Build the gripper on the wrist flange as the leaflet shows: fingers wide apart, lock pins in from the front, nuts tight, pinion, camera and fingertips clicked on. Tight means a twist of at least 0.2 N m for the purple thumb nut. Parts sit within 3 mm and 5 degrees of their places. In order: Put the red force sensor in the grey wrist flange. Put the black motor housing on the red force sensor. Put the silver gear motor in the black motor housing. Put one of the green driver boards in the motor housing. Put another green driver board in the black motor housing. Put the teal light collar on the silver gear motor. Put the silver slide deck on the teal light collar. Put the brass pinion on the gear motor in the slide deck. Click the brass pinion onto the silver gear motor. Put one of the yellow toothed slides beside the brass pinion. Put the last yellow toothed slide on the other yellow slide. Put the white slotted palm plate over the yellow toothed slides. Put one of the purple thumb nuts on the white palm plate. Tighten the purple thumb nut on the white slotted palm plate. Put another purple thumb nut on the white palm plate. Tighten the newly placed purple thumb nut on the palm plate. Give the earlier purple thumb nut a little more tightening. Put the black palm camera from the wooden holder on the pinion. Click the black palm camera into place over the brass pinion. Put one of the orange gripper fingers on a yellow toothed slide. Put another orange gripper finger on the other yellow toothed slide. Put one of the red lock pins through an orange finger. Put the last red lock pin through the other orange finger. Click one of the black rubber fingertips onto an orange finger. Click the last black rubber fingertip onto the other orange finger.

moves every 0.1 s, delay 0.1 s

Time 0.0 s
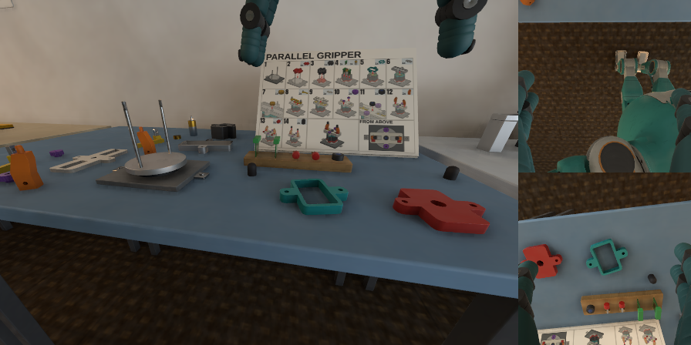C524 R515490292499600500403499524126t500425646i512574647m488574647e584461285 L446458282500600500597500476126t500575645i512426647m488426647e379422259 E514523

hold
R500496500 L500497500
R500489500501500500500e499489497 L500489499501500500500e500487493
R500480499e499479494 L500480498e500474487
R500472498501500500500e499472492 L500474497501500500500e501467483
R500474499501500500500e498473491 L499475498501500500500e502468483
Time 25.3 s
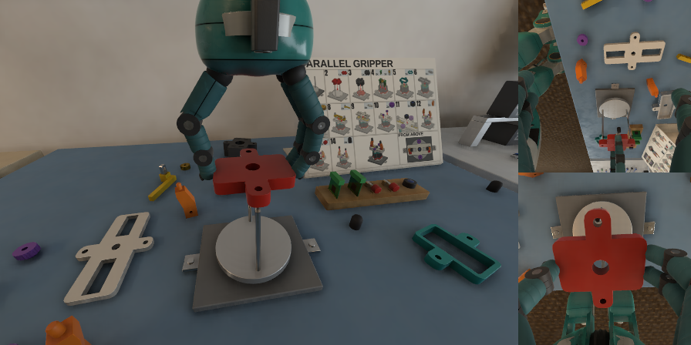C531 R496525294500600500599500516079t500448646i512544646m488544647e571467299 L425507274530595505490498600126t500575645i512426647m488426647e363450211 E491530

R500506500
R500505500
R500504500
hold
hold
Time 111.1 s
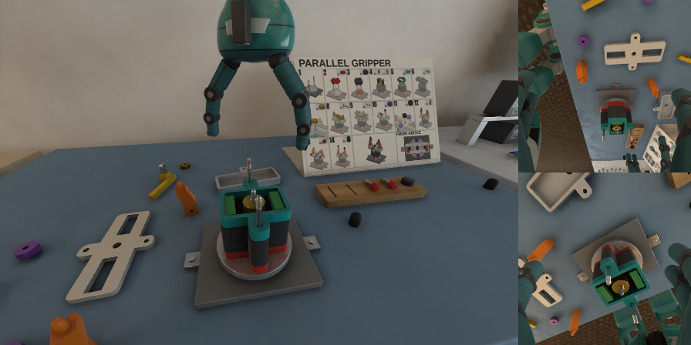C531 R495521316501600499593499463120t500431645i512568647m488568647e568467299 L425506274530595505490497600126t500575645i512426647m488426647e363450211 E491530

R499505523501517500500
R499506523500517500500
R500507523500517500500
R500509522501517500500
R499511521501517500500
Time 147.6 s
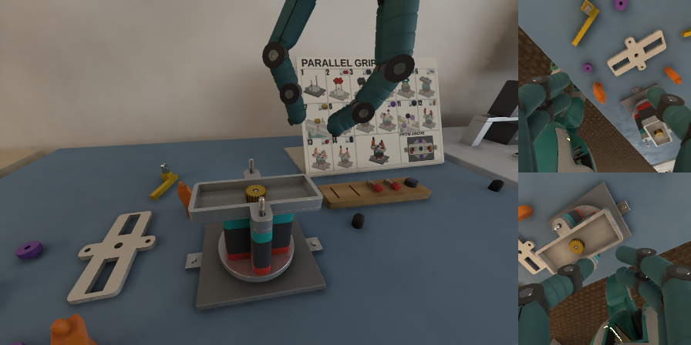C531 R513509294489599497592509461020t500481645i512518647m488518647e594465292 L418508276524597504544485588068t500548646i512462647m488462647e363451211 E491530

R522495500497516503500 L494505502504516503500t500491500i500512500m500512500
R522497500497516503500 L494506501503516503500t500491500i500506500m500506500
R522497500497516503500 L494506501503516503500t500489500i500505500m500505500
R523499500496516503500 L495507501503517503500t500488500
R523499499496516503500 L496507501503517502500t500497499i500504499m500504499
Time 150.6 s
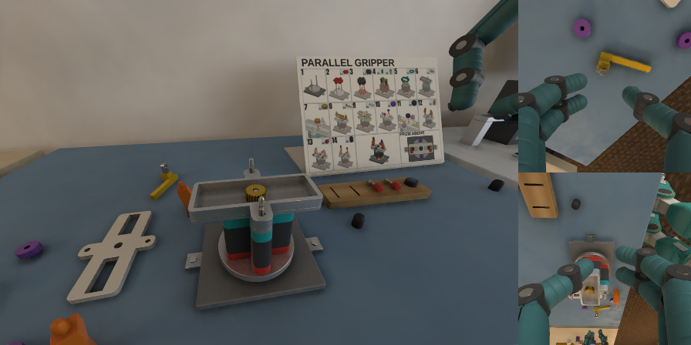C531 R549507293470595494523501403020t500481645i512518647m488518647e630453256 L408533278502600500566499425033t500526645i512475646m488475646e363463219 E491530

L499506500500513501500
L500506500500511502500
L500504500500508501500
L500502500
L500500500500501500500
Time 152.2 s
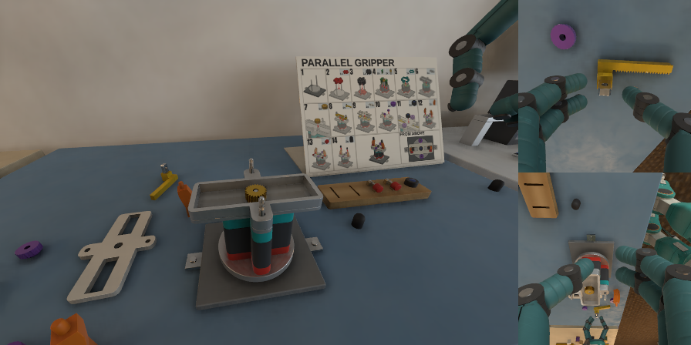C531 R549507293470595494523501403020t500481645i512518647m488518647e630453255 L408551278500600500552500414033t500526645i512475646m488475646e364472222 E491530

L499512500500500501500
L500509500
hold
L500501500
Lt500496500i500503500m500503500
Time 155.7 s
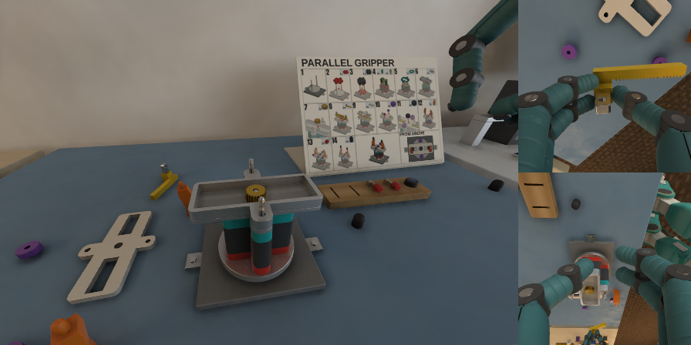C531 R549507293470595494523501403020t500481645i512518647m488518647e630453256 L425525281499600500576501435012t500515645i512486646m488485646e369465235 E491530

L542480509500484500500
L545486509500484501500
L547492508500484501500
L548497509500484500500
L548501509500484500500
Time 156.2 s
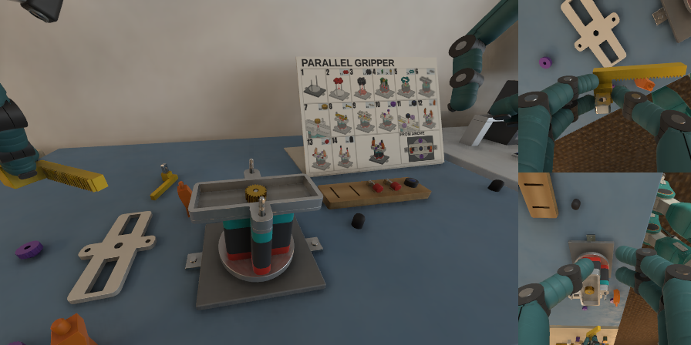C531 R549507293470595494523501403020t500481645i512518647m488518647e630453256 L449517286498600499592501460012t500515645i512486646m488485646e385467257 E491530

L548504509500484500500
L548506509501484500500
L547508509501484500500
L543508508501485500500
L538509507500487500500
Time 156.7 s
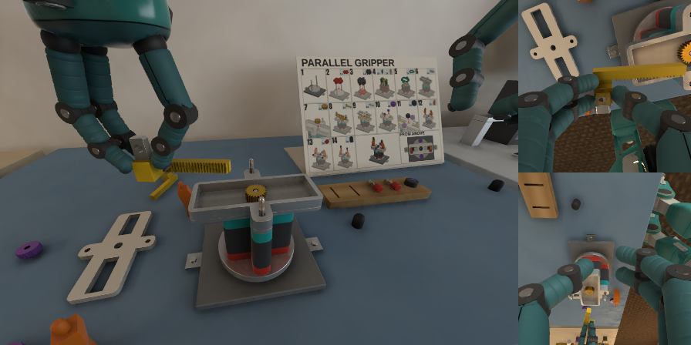C531 R549507293470595494523501403020t500481645i512518647m488518647e630453256 L475520291498600498599502490012t500515645i512486646m488485646e407470273 E491530

L529508506500490499500
L520507504501493499500
L510503502501496500500i500504499
hold
hold
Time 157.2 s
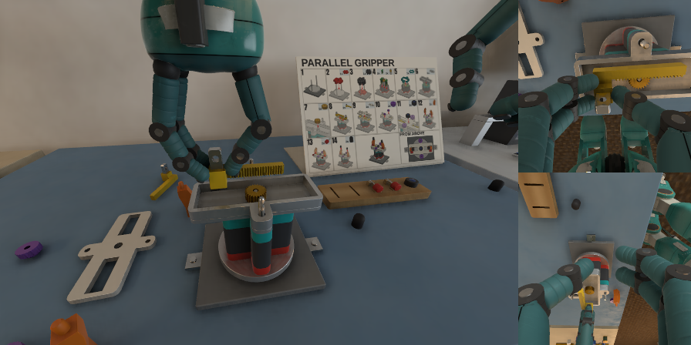C531 R549507293470595494523501403020t500481645i512518647m488518647e630453255 L486523293498600498600502504012t500515645i512486646m488485646e416471276 E491530

hold
L500502499501501498500
L500504499502501496500
L499505499502500494500
L498506499502500493500
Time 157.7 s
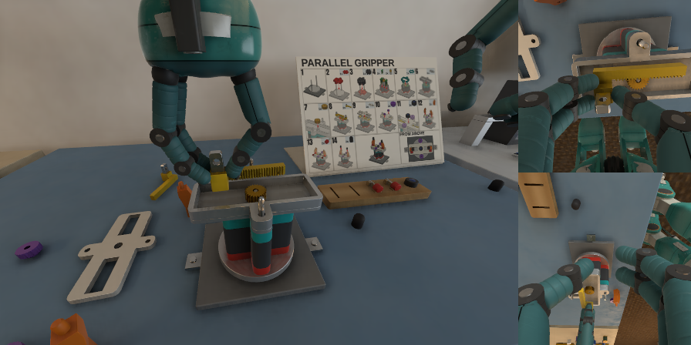C531 R549507293470595494523501403020t500481645i512518647m488518647e630453255 L486524293503600501600497503012t500515645i512486646m488485646e412473275 E491530

L499506499
L500505500501500499500
hold
L500501501
L500501501500500502500
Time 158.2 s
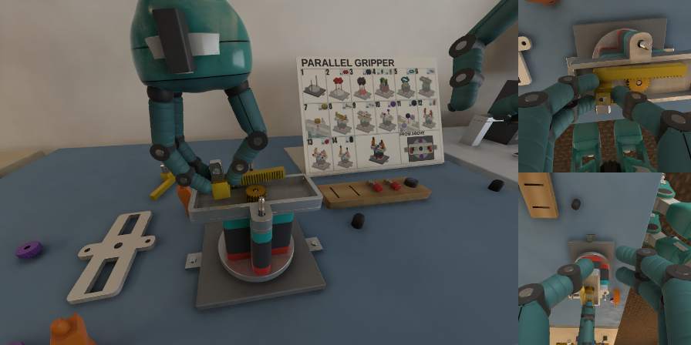C531 R549507293470595494523501403020t500481645i512518647m488518647e630453255 L486526293507600502600493503012t500515645i512486646m488485646e410475274 E491530

L501501501499500504500
L502501501499500506500
L501501500499500506500
L501501500
L500500500500500501500
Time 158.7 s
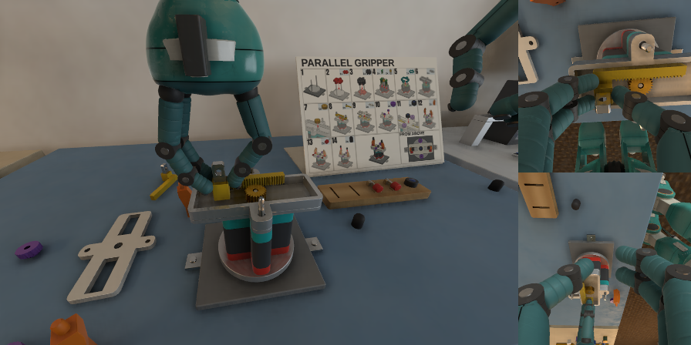C531 R549507293470595494523501403020t500481645i512518647m488518647e630453255 L486527293499600501600501503012t500515645i512486646m488485646e414474276 E491530

hold
hold
L501503500501500500500
L501505500502500501500
L500505500
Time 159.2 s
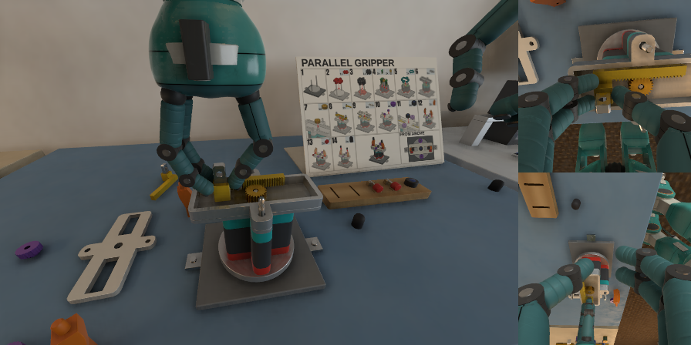C531 R549507293470595494523501403020t500481645i512518647m488518647e630453256 L487528293498600502600502503012t500515645i512486646m488485646e415474276 E491530

L500504500501500500500t500496499i500503499m500503499
Lt500499500i500501500m500501500
Lt500501500i500499500m500499500
Lt500502500i500498500m500498500
Lt500503500i500496500m500497500
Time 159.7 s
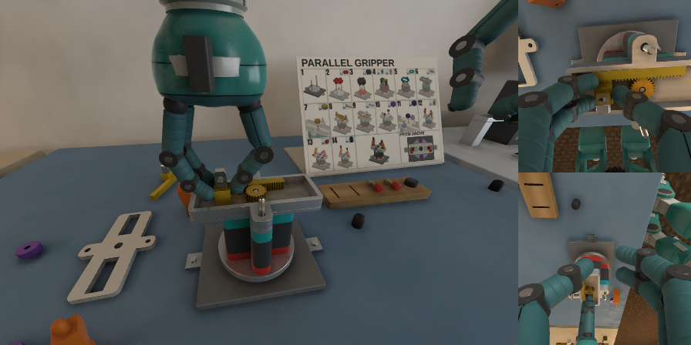C531 R549507293470595494523501403020t500481645i512518647m488518647e630453255 L487529293498600503600502503015t500516646i512485647m488484647e415475276 E491530

Lt500504500i500496500m500496500
Li500496500m500498500
hold
L499500500500499501500
L499498499498493502500
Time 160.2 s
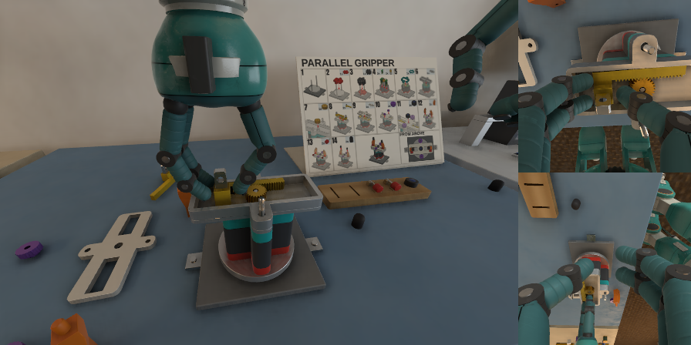C531 R549507293470595494523501403020t500481645i512518647m488518647e630453255 L486529293497600503600503504022t500520646i512481647m488481647e415475276 E491530

L498496498496488503500
L496497498497491503500
L493499499
L491500499
L491501499
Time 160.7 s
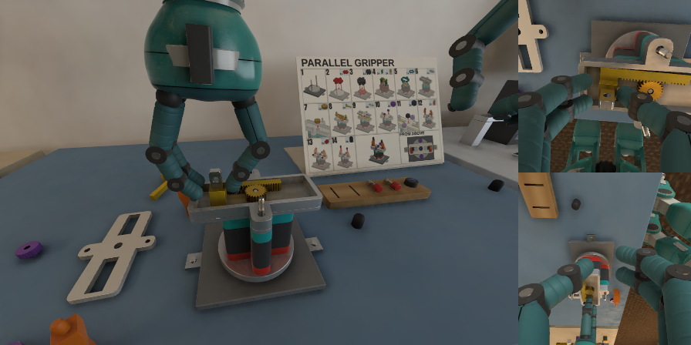C531 R549507293470595494523501403020t500481645i512518647m488518647e630453255 L483528292494600499599506515022t500520646i512481647m488481647e415474276 E491530

L492501499
L494500499
L497499499
L499500500
hold
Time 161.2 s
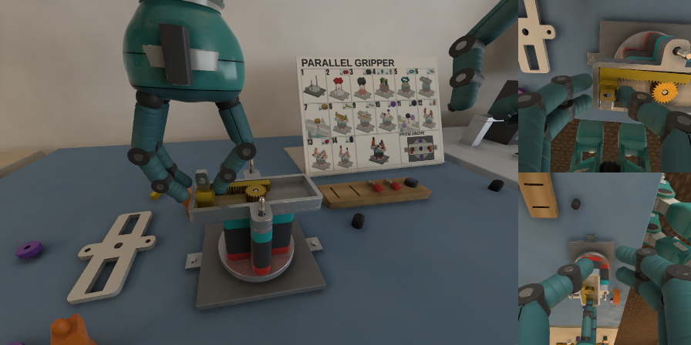C531 R549507293470595494523501403020t500481645i512518647m488518647e630453255 L481528292494600499599506515022t500520646i512481647m488481647e412474275 E491530

hold
L501496500500500499500
L502491500500500498500
L501485500501500497500
L500480500501500497500
L500478500501500497500
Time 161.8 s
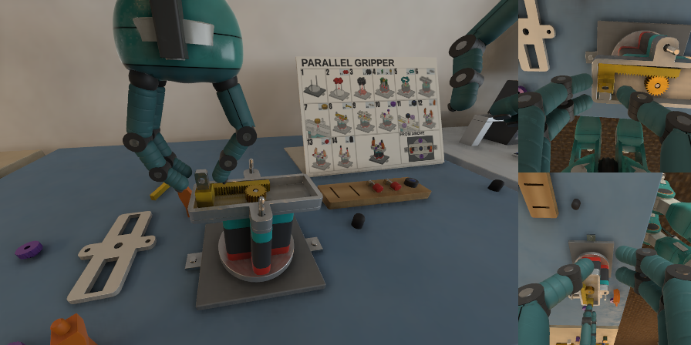C531 R549507293470595494523501403020t500481645i512518647m488518647e630453255 L481522292497600500599503515022t500520646i512481647m488481647e411471274 E491530

L500480500500500497500
L500489500500500498500
L500496500500500499500
hold
hold
L496497499500496499500
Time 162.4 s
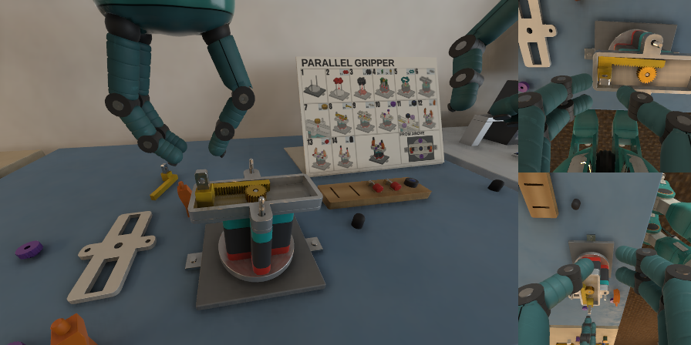C531 R549507293470595494523501403020t500481645i512518647m488518647e630453255 L481517292501600500599499515022t500520646i512481647m488481647e410469274 E491530

L491494497500491498500
L486491495500487497500
L482489494500485497500
L479489494500484497500
L479491493499483497500
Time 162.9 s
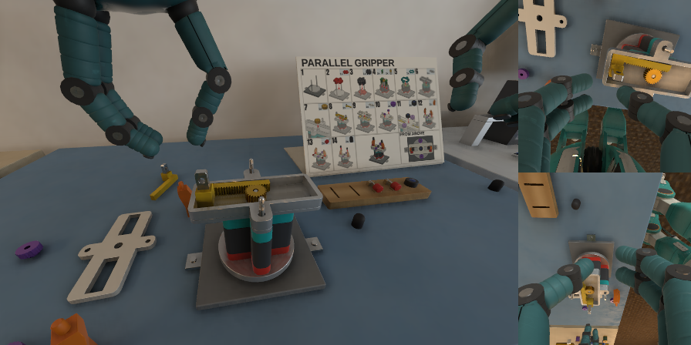C531 R549507293470595494523501403020t500481645i512518647m488518647e630453255 L475512289505600501594495535022t500520646i512481647m488481647e400467269 E491530

L479492493499483496500
L478493493499483496500e475494482
L478494493499483497500
L478495493499484497500
L478496493498484496500
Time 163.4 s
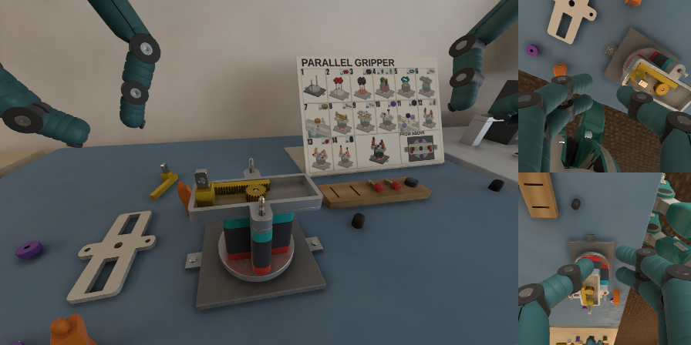C531 R549507293470595494523501403020t500481645i512518647m488518647e630453255 L463508286511599502577490563022t500520646i512481647m488481647e386465259 E491530

L478497492498484496500
L477497493498483496500
L477498493498483496500
L477499492497484497500
L478499492497484496500
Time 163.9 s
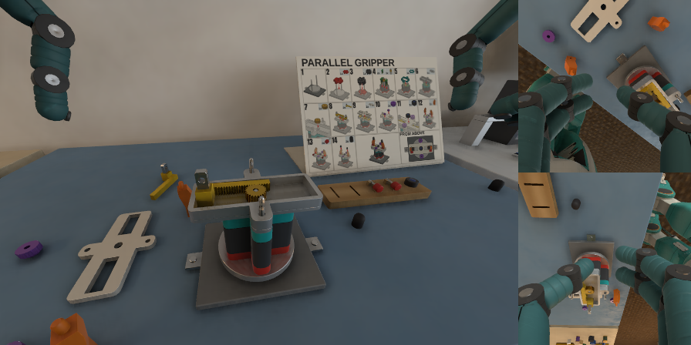C531 R549507293469595494523501403020t500481645i512518647m488518647e630453255 L451507282518598503553487584022t500520646i512481647m488481647e374463245 E491530

L478500493497484496500
L477500493497484496500
L477500492497484496500
L477500492496484496500
L477500493496484496500
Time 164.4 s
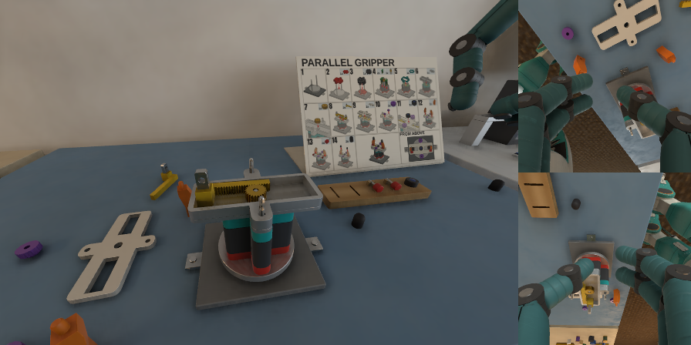C531 R549507293469595494523501403020t500481645i512518647m488518647e630453255 L439506277524597504524490597022t500520646i512481647m488481647e366460228 E491530

L478500493496484496500
L480500493496485496500
L482500494497487497500
L485501496497490498500
L490501497498493498500
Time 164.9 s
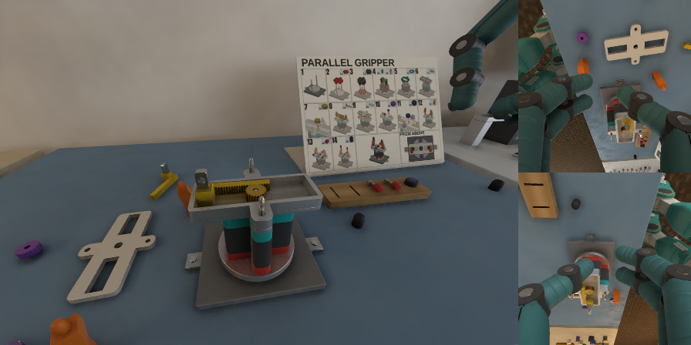C531 R549507293470595494523501403020t500481645i512518647m488518647e630453255 L428506274530595505496496600022t500520646i512481647m488481647e363454213 E491530

L495500498499496499500
hold
L500500500
hold
B500500501
B501502507
